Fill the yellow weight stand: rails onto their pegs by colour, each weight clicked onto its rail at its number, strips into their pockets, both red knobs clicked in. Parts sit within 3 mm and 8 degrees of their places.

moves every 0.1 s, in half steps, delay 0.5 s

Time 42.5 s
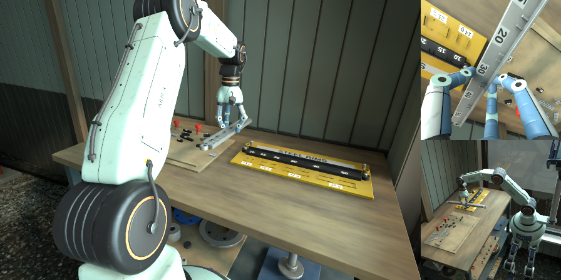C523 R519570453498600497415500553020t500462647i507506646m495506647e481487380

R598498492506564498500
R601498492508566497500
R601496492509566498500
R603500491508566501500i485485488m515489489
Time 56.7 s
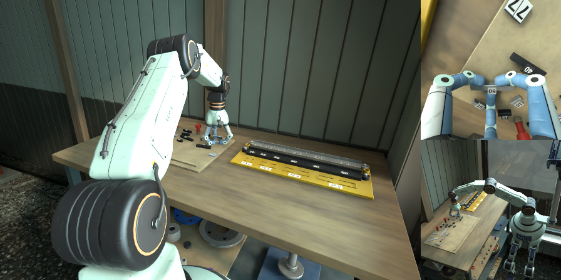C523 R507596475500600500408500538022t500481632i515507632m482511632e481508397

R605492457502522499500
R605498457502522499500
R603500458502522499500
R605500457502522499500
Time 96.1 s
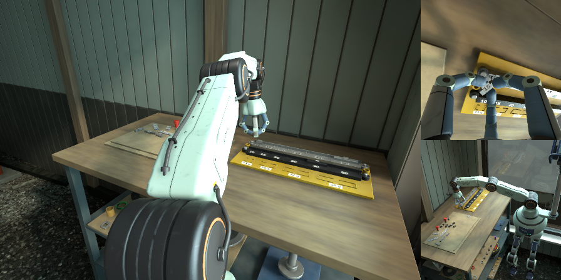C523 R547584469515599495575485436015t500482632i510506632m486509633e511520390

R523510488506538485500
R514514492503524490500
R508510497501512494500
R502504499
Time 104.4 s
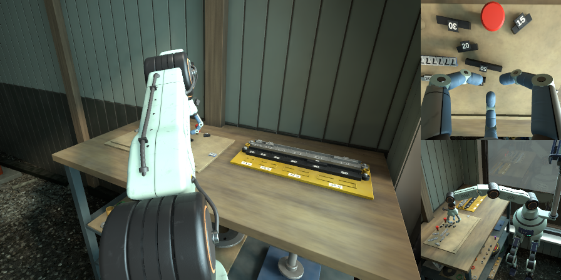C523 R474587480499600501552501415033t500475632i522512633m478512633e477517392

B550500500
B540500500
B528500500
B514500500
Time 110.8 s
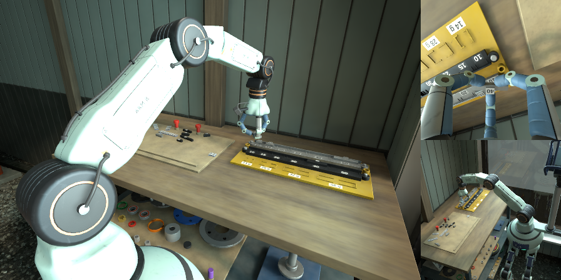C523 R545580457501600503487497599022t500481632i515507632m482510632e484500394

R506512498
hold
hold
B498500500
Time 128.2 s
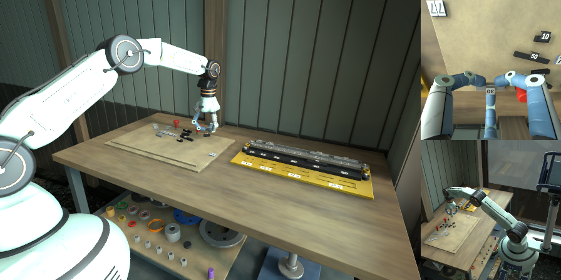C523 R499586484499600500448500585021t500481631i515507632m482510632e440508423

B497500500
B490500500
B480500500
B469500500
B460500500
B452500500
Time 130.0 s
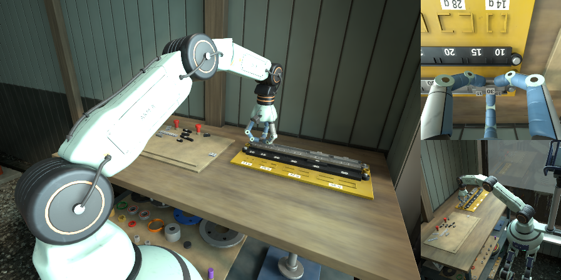C523 R553586455500600500448500585021t500481631i515507632m482510632e493508394

B487500500
hold
hold
R502492509 B500500500
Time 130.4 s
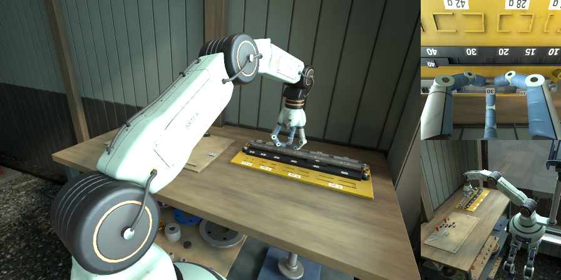C523 R573586445500600500448500585021t500481631i515507632m482510632e513508383

R507486517
R516494525
R517508533500498500500
R512518526
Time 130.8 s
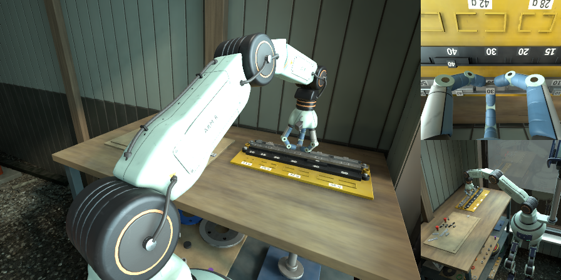C523 R579586441500600500448500585021t500481631i515507632m482510632e519508380

R506522511
R501514502
hold
hold
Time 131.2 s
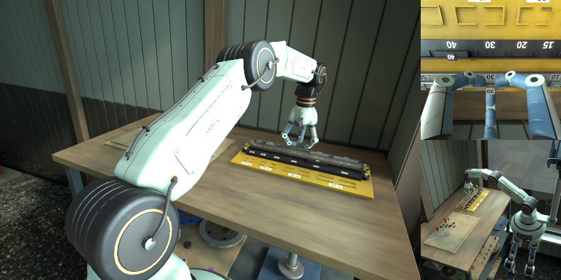C523 R580584445500600500448500585021t500481631i515507632m482510632e521512382

hold
hold
R501508502
R503518500501500502500
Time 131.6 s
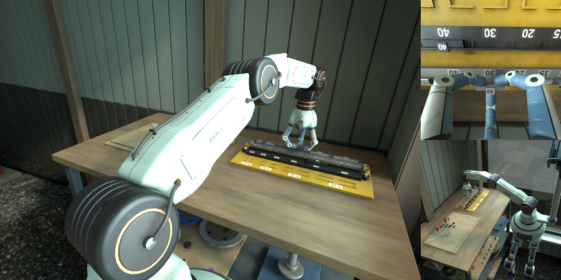C523 R582588448500600500447500585021t500481631i515507632m482510632e524519384

R502522499
R502518499
R500510500
Rt500501500
hold
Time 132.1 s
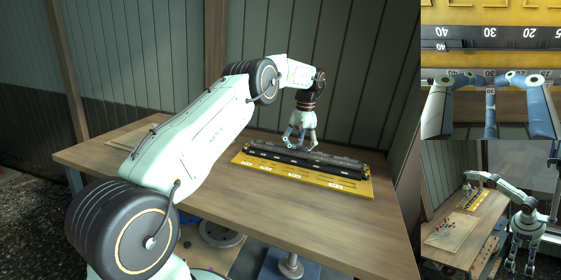C523 R582589448500600500447500585021t500481631i515507632m482510632e524519384

hold
hold
Ri498500499m502499499
Rt500500499i499500500m501500500
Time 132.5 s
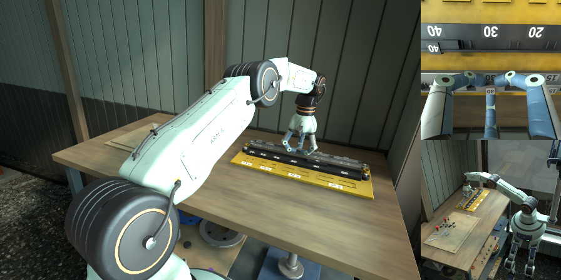C523 R582592448499600501447499585021t500481631i514507632m482510632e524520384

Rt500498500i502501500m498501500
Rt500495500i504502500m496502500
Ri504503500
Ri503502500
Rt500498500i504503500m501500500
Rm501500500
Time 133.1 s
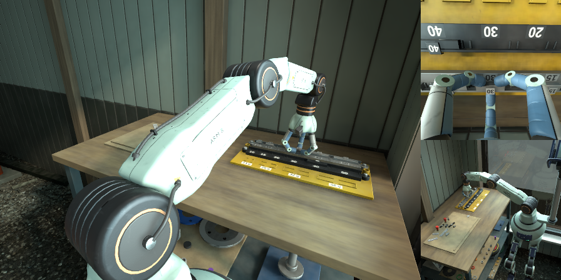C523 R582592448499600501447499585021t500482632i514507632m481510632e524520384

R500494500t500499501i502503501
R500480500t500499501i501502501
R502472503
R507474510499502498500
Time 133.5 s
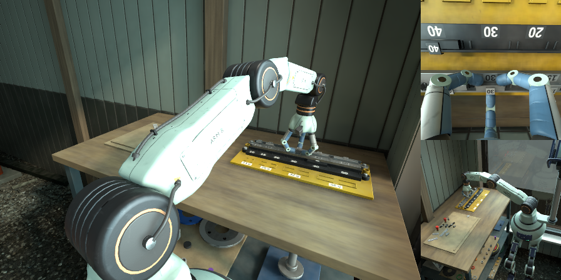C523 R582592448499600501447499585030t500477632i518509632m478512632e524520384

R507486510t500505500i496497500m504498500
hold
R501502502t500505500i495497500m504498500
R500504500t500504500i495498500m504498500
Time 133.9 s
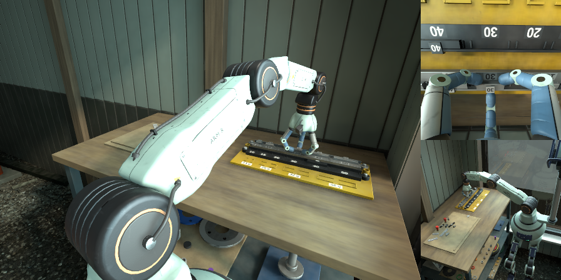C523 R582591448499600501447499585032t500476632i521512632m479512632e524520384

R500506500i495498500m504498500
Rt500503500i495498500m504498500
R500504500t500504500i495497500m504497500
R500504500t500504500i496497500m504497500
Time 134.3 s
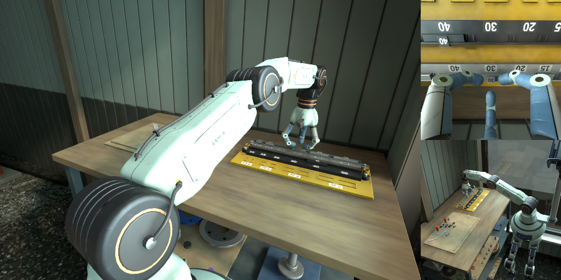C523 R583587450500600500448500585027t500479633i519510633m481511632e526523385

R500504500t500504500i496497500m504497500
R500504500t500504500i495497500m504498500
R500506500t500504500i495497500m504498500
R500510500t500505500i495497500m504498500
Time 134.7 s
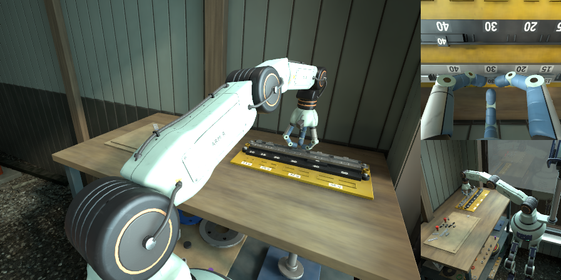C523 R583587450500600500448500585018t500482633i514508633m485509632e526524385

R500514500t500505500m504498500
R500520500t500505500m504497500
R500528500t500503500i499500500m503499500
R500534500t500503498i496497497m504497497
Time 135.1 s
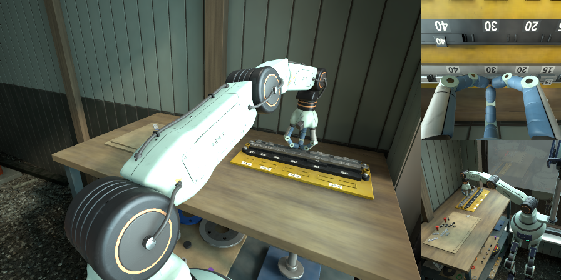C523 R583588450500600500448500585008t500487633i509505633m489506632e526524385

R501538502t500505496i492495494m508496494
R501542502t500507496i490493493m510494493
hold
Rt500506498i491494495
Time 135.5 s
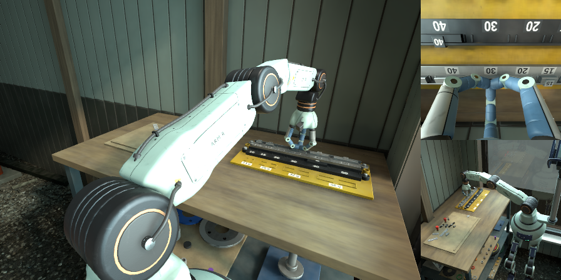C523 R583589450500600501448500585000t500492633i505504633m492505633e525523385

hold
hold
R501520502
R498498501
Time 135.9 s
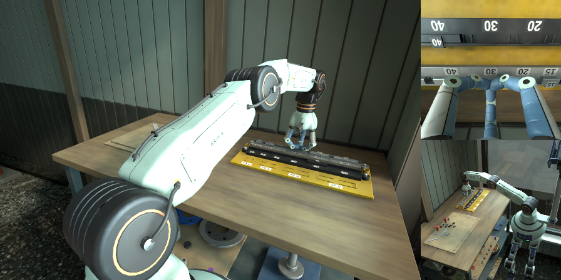C523 R583590450501600501448499585000t500492630i505503630m493504630e525523385

R485468506500502500500
R462442513m509495494
R428448524503502498500t500502498i497498496m504498496
R402474533506502495500t500493500i506504500m496503499
R393490537506502495500t500488500i513507500m490506500
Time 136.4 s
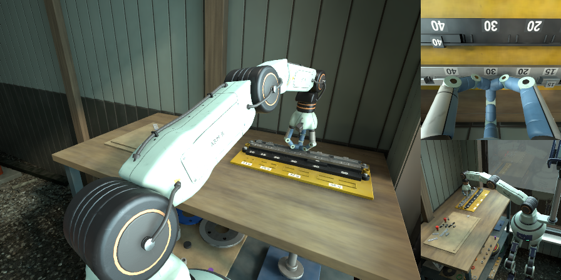C523 R583590450500600501448500585000t500492631i504503631m493504631e525523385

R390496536506504495500t500488501i513507501m490507501
R390500536506504495500
R390500536506502495500
R391498538508502497500
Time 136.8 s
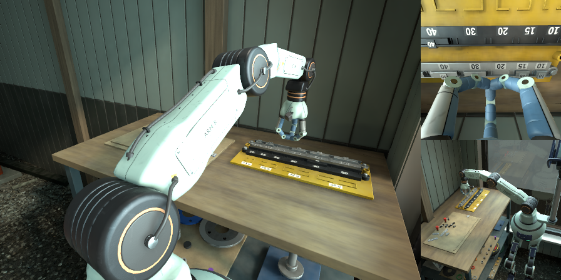C523 R572581454502600503449499586000t500492632i505503632m493504632e518514385

R393498537506504498500m499500500
R391500538506504498500
R390500539506502495500
R392500535506502495500
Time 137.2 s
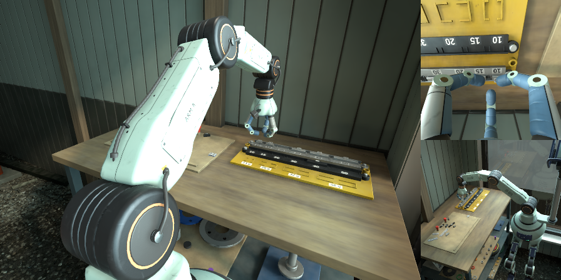C523 R547580462506600508451496587024t500479633i517510632m483510632e501500385

R390500536508502497500
R391500538508502497500
R390500539508504497500
R391500538508504497500
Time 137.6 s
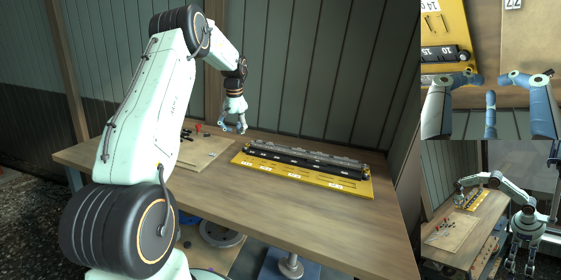C523 R523580470509599512453493588026t500479633i518510632m482511633e486495385

R389500538506502495500
R390502536506502495500
R393502537508502497500
R391500538508502497500
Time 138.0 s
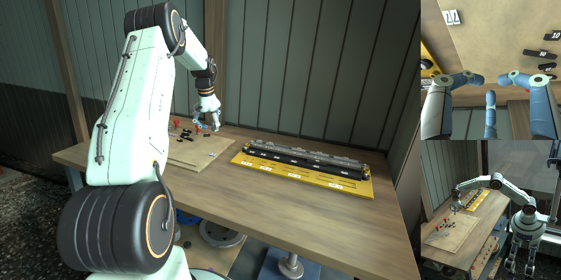C523 R499580478513598518454490588026t500479633i518510632m482511633e474494386

R391502538508502497500
R403512534508502497500
R419524528506502498500
R446532518
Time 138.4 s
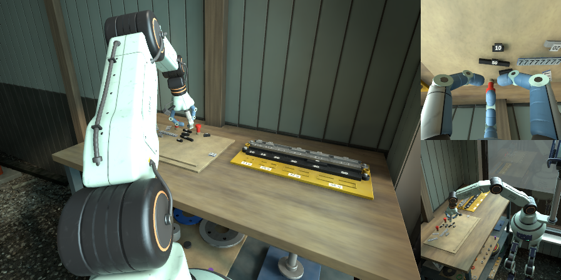C523 R474580486517596522456487589026t500479633i518510632m482511633e462497388

R474534509503500500500
R492520503
R498506501
R500500500500500500500
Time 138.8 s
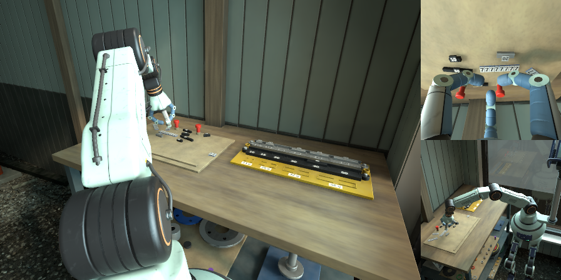C523 R454581493519594526457484589026t500479633i518510632m482511633e452505392

hold
hold
R502502503t500505500i496498500m504497500
R505504506
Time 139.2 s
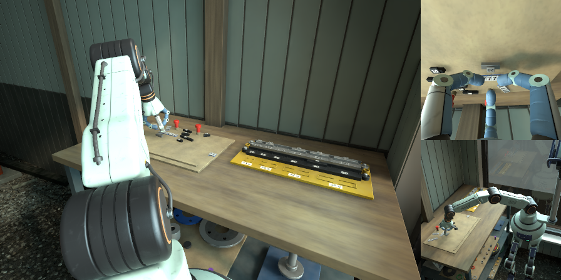C523 R447587495520594528458482589026t500479633i518510632m482511633e449510394

R506506508t500505500i496498500m504497500
R505504506t500504500i496498500m505498500
R506504505t500504500i496498500m505498500
R506504505t500504500i496498500m505498500
R505506506t500504500i496498500m504497500
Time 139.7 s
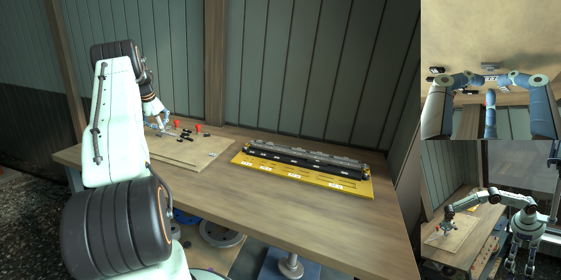C523 R447587496520594528458482589022t500481633i517510632m483509633e449511394

R504506505t500505500i496498500m504497500
R502512503t500505500i496497500m504497500
R501518502t500505500i496497500m505497500
R500522500t500505500i496497500
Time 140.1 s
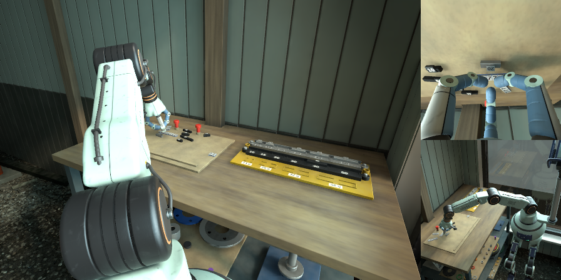C523 R448588497520594528458482589011t500487633i512507632m489507633e449513396

R500522500t500501499i499499499m502499498
Rt500504497i496498497m505497496
R500504500t500504497m506497496
hold
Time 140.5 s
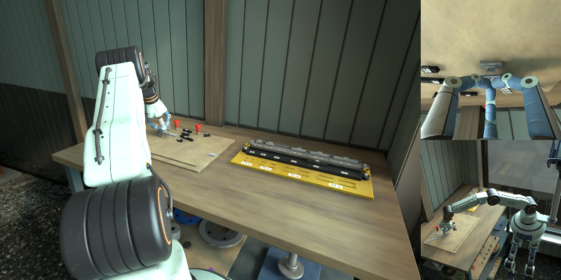C523 R449590498520594528458483589001t500492633i508505633m493504633e450514397

hold
R494500492
R487500482
R485498479t500506497i493496496m507495495
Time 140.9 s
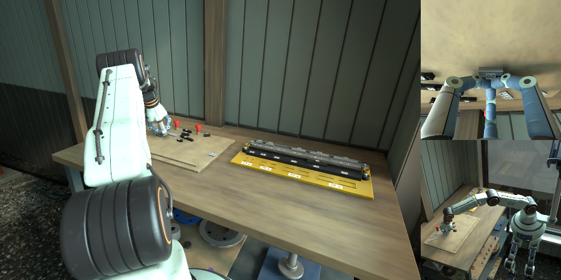C523 R449594498520594528458482589000t500493633i507504633m494504634e450516397

R486498481t500505497i494497496m506496495
R487500482
R487496482
R489484486
R492472489
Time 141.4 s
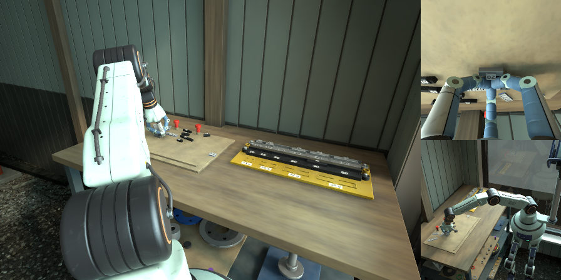C523 R447594496520594528458482589000t500493633i507504633m494504634e449514396

R489470486i494496496
R486476481t500505496i494496495m507495494
R490488487t500506496i493495495m508494494
Ri492495494m508494493
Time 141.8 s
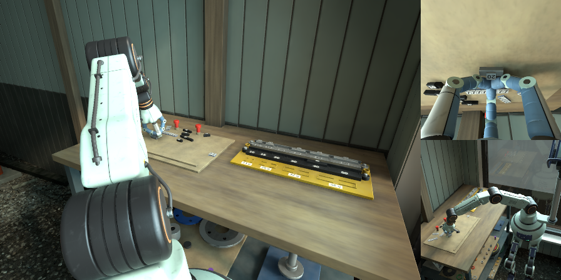C523 R444593492520594528458482589000t500494633i507504633m494504634e447509393

R500500500t500501497i497498496m504497495
Rt500492499i505503499m494502498
Rt500486501i511506500m488506499
Rt500487501i511506501m488507500
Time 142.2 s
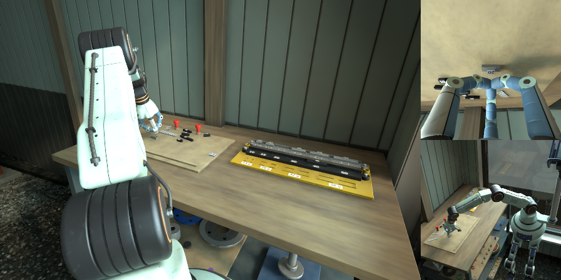C523 R442587489520594528458482589000t500494633i507504633m494504634e446505390

Rt500492500
hold
Rm499501500
hold
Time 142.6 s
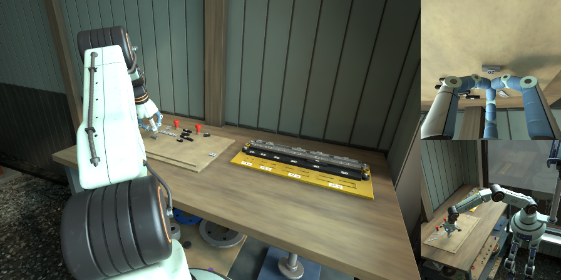C523 R442587488520594528458482589000t500492632i507504632m493504633e446504389

hold
hold
hold
hold
hold
